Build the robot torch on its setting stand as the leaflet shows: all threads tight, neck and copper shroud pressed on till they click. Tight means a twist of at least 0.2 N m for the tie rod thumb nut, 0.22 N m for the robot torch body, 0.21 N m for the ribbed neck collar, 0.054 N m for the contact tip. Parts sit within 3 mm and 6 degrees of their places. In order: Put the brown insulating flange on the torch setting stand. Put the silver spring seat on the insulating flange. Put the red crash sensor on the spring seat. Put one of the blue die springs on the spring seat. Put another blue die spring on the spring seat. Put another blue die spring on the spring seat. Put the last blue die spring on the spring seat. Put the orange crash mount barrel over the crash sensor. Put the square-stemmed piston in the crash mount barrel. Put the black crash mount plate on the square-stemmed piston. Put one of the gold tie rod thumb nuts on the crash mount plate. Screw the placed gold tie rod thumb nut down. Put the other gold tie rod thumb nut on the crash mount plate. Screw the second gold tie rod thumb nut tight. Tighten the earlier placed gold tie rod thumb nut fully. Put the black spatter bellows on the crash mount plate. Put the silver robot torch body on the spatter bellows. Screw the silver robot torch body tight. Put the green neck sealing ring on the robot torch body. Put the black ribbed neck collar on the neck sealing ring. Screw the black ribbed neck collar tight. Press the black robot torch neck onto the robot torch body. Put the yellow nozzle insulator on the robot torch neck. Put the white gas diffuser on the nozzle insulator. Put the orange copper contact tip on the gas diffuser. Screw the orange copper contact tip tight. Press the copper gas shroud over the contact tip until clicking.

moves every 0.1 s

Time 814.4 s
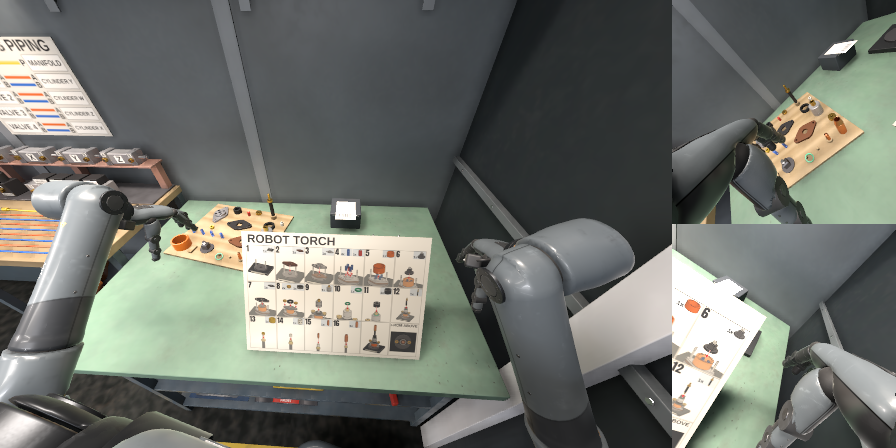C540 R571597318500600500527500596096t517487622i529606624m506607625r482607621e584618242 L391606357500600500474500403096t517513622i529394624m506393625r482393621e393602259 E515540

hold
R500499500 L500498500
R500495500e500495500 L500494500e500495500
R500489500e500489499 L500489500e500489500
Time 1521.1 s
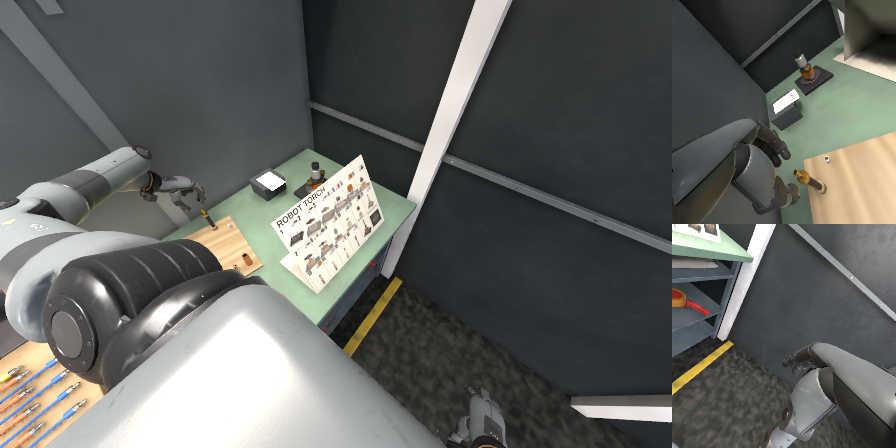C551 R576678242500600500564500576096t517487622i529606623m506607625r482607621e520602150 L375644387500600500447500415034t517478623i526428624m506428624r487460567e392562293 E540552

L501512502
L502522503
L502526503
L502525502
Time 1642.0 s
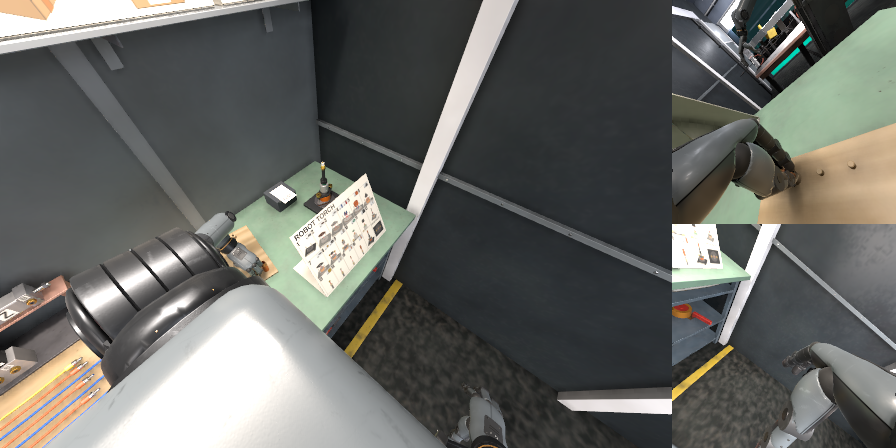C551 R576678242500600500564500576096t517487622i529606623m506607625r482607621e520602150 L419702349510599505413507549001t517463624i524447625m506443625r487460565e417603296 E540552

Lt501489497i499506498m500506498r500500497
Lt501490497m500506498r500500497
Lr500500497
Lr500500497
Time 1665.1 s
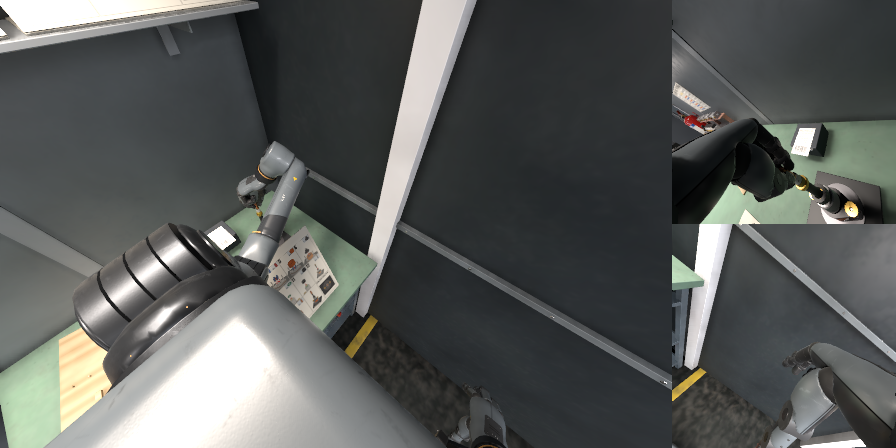C551 R576677242500600500564500576096t517487622i529606623m506607625r482607621e520602150 L430642386496600499599504510001t516463623i524446625m506445625r487459561e449616302 E540552

Lr500500497
L500500500500507500500
L500500500500519500500
L500499499500530500500r500499499
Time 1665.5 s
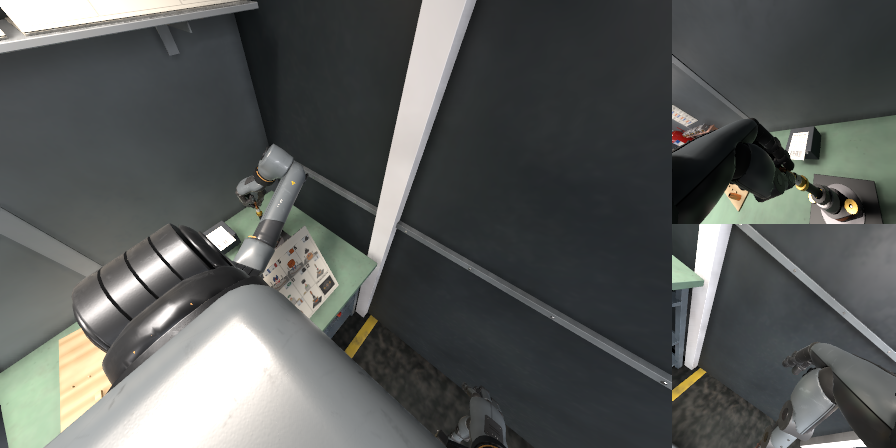C551 R576678242500600500564500576096t517487622i529606623m506607625r482607621e520602150 L430642386496600500600504491001t517463623i524446625m506445624r487459559e446616298 E540552

L500500498500537500500
L500500498500541500500e464499465
L501500499500543499500t501492498r500499499
L500500499500543499500t501491497i500505498m500503498
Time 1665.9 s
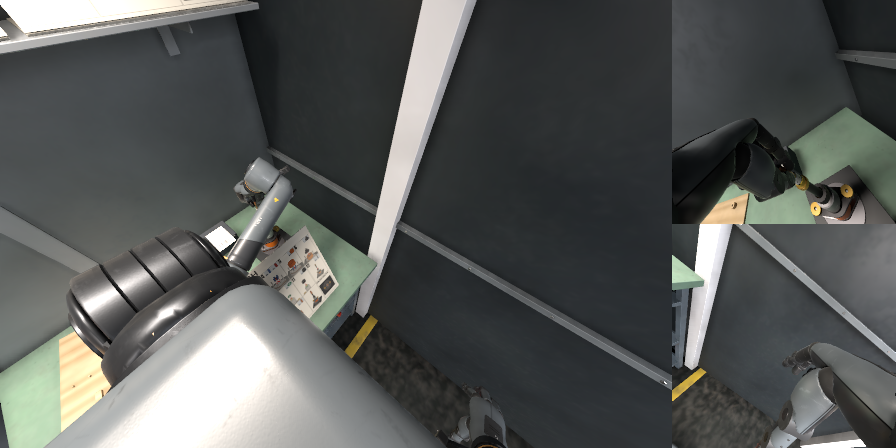C551 R576678242500600500564500576096t517487622i529606623m506607625r482607621e520602150 L431642386496600502576504435001t517463623i524446625m506445624r487458558e432617284 E540552

L500500499501543500500m500504498r500499499
L500500499501542499500e462482474
L499499499500542499500
L499499500500543499500r500500499
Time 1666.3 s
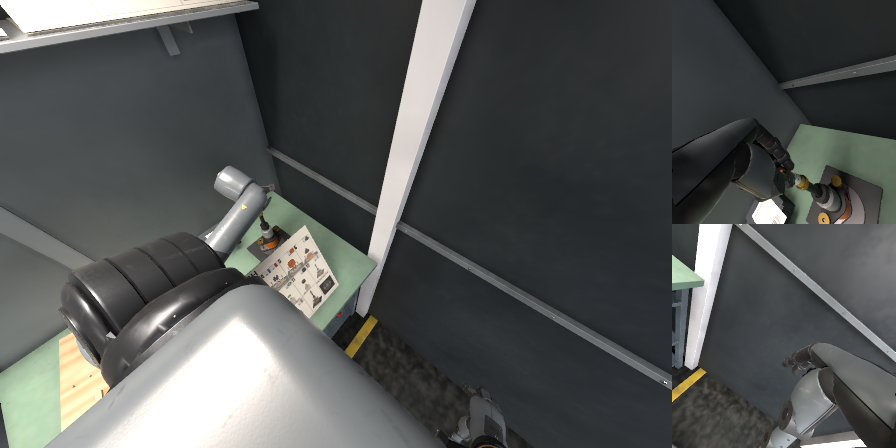C551 R576678242500600500564500576096t517487622i529606623m506607625r482607621e520602150 L431642385498600504521504402000t517463623i524446625m506446624r486457557e416609274 E540552

L499499500500543499500
L499499500500542499500
L499500500500542499500
L498500500500543499500
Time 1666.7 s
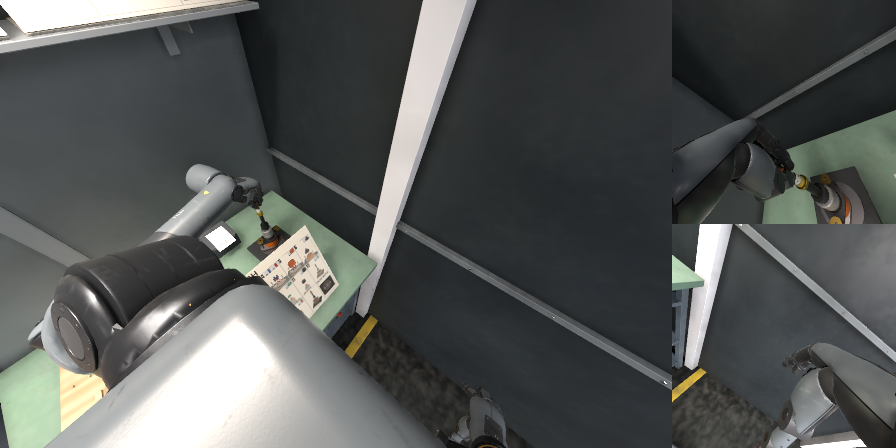C551 R576678242500600500564500576096t517487622i529606623m506607625r482607621e520602150 L431642385501600504458504409000t517463623i524446625m506446624r486457556e401594274 E540552

L498500500500543500500e484470524
L498500501499542500500
L499499501499542499500
L499499501499543499500
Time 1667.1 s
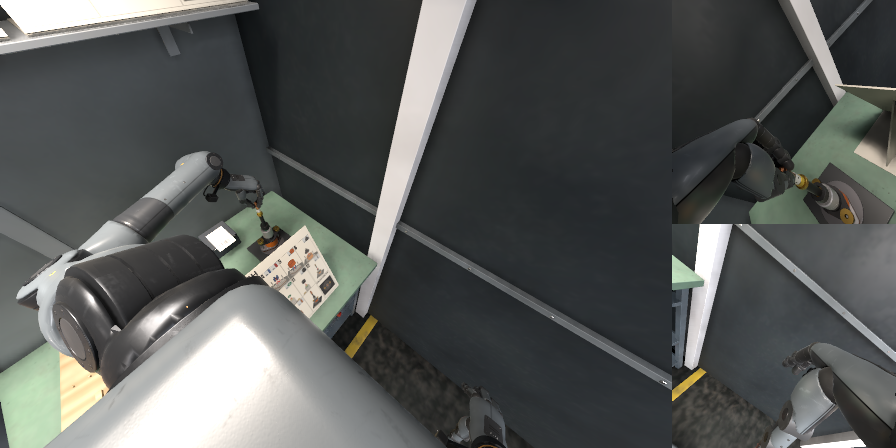C551 R576678242500600500564500576096t517487622i529606623m506607625r482607621e520602150 L430643385503600502412504453000t517462623i524446625m506446624r486457556e397585286 E540552

L499499501499543499500
L499499501499543499500
L499499501499543500500
L499499501499542500500
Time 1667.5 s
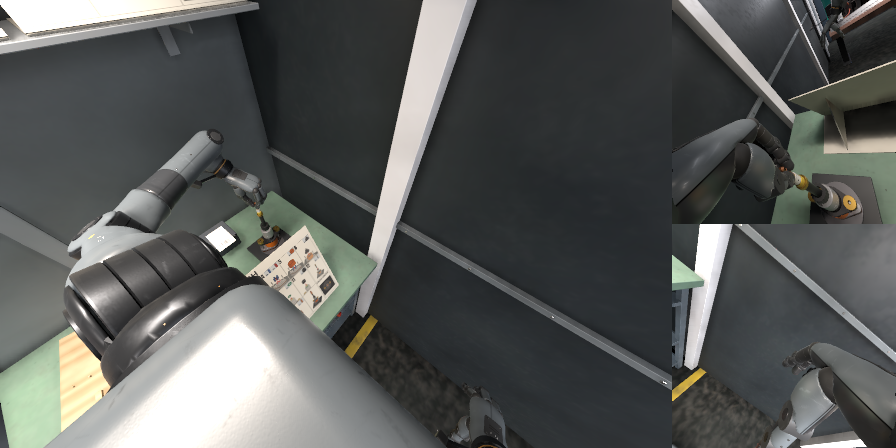C551 R576678242500600500564500576096t517487622i529606623m506607625r482607621e520602150 L430643385504600500401504515000t517463623i524446625m506446624r486457556e404582304 E540552

L499499502499542500500
L499499502499542500500
L499499501499539501500e526490532
L500498501500533501500e518486524
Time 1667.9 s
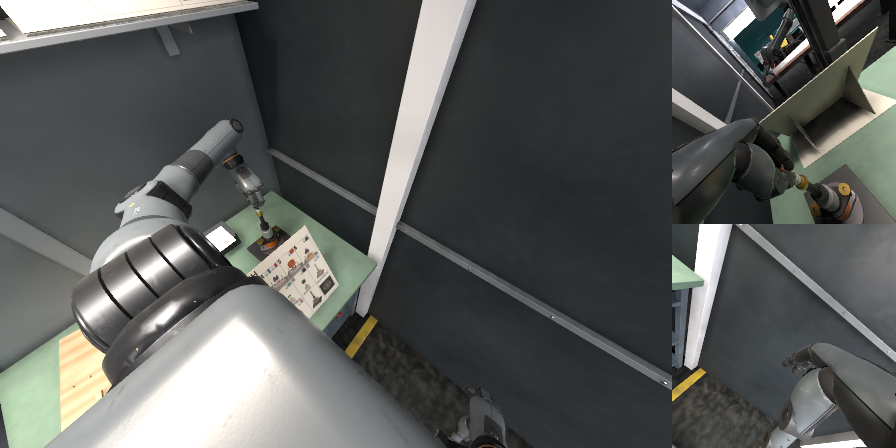C551 R576678242500600500564500576096t517487622i529606623m506607625r482607621e520602150 L429642385504600497427504569000t517463623i524446625m506446624r486457556e415578320 E540552

L499498501500524501500e513487518
L499498500499515501500
Lt499493498m500503498
L500499500500501500500t499495499i500504499m500502499r500500501
